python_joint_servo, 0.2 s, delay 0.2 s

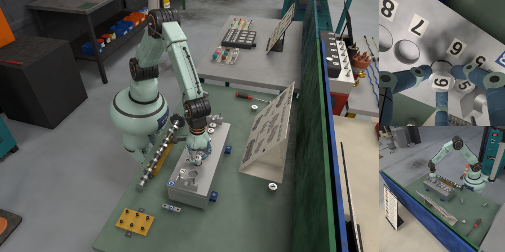R joints 42 27 99 7 47 -137, 365 -346 146, 0 -2 -100, -1 100 -2, 30, tips 0 -23 146, 19 11 146, -20 11 146. Torso joints 266. Base. Camera 584 -1019 945, -26 70 -66, 94 33 -2
arm.servo_j([0.736, 0.475, 1.725, 0.114, 0.819, -2.386])
arm.gripper.move(0.030)
arm.move_thumb(0.000, -0.023, 0.146)
arm.move_index(0.019, 0.011, 0.146)
arm.move_middle(-0.020, 0.011, 0.146)
torso.move(0.266)
base.move(0.000, 0.000, 0.000)

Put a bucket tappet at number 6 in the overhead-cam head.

arm.servo_j([0.734, 0.496, 1.731, 0.116, 0.790, -2.388])
arm.gripper.move(0.015)
arm.move_thumb(0.000, -0.019, 0.144)
arm.move_index(0.015, 0.009, 0.144)
arm.move_middle(-0.014, 0.008, 0.144)
